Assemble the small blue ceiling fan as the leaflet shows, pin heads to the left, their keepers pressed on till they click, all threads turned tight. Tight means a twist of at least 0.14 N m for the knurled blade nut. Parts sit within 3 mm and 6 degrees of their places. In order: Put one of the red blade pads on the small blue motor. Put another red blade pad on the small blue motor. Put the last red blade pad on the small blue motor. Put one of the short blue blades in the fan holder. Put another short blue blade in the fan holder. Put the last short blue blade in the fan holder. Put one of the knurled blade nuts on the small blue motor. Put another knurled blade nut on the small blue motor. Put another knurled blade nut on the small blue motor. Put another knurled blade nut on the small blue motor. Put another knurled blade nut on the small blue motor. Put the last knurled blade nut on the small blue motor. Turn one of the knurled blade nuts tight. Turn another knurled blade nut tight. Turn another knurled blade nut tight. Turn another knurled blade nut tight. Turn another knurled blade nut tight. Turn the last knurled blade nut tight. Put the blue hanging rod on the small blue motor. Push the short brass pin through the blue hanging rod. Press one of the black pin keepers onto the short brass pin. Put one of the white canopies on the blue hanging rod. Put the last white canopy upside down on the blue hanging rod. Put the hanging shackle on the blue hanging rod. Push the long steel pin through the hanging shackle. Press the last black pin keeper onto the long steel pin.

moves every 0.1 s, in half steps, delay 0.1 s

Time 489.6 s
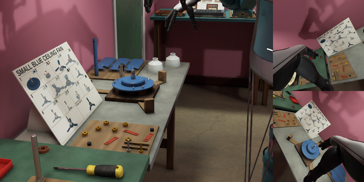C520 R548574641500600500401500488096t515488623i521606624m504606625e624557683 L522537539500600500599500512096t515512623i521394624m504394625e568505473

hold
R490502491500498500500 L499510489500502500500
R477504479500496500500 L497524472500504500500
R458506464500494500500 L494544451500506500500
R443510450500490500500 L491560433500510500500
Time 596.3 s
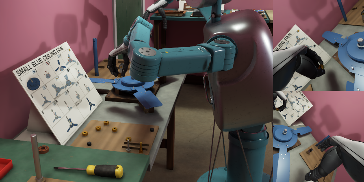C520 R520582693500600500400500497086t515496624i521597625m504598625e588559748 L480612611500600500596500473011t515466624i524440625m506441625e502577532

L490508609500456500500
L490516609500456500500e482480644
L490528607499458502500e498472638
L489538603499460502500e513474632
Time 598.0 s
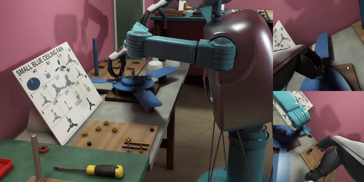C520 R520582693500600500400500497086t515496624i521597625m504598625e588559748 L475629652500600500596500529011t515466624i524440625m506441625e501578585

L500506500499502502500
L500504500499516502500t501491498i499504499m500505498
L501502498500534500500
L499502498501566498500t500491497e482490437
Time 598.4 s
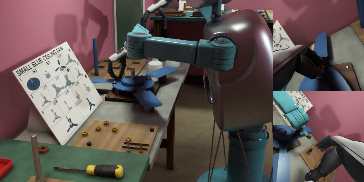C520 R520582693500600500400500497086t515496624i521597625m504598625e588559748 L475630652499600500598501521011t516466625i524439625m506441625e500578582

L499502498498596499500t499490497i499506498
L499500498500612500500t499489496
L501502498501614498500t499488496i499507498m500505498e489510410
L501500498500606500500t499487496
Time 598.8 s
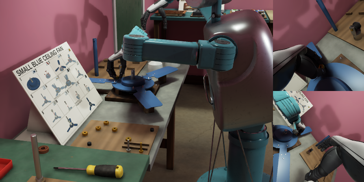C520 R520582693500600500400500497086t515496624i521597625m504598625e588559748 L475630651500600500588500453011t516466624i524439625m506441625e496578564

L501500498500598500500e498504452
L499500498501594498500m500506497
L498500499501590498500t499489496m500507497
L498500499502588499500
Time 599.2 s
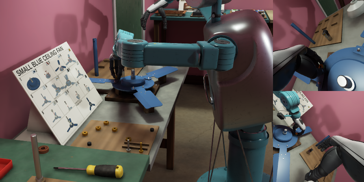C520 R520582693500600500400500497086t515496624i521597625m504598625e588559748 L475630651500600499536499407010t516465624i524439626m506441625e496581558

L498500499501590498500
L498500499500594500500e505542559
L500500500500594500500
L498502499500588500500
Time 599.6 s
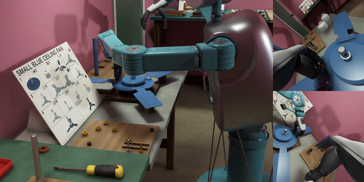C520 R520582693500600500400500497086t515496624i521597625m504598625e588559748 L474630651500600500462500408010t516465624i524439626m506441625e497589569

L500500500499582502500
L501500498499554502500
L501500498
hold
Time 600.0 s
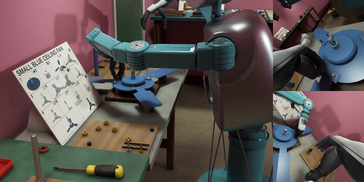C520 R520582693500600500400500497086t515496624i521597625m504598625e587559748 L475630651500600500429501430011t515466624i524440625m506441625e500587584

hold
Lt500490497i499505498m500505498
Lt500496499i500502499m500502499
Lt500501500i500499500m500499500
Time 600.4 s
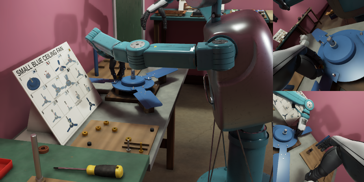C520 R520582693500600500400500497086t515496624i521597625m504598625e588559748 L475630651500600500429500430011t515466624i524440625m506441625e500587584

L499500498500500500500t500501500i500499500m500499500
Lt500501500i500498500m500498500
Lt500502500i500498500m500498500
Lt500505500i500495500m500494500
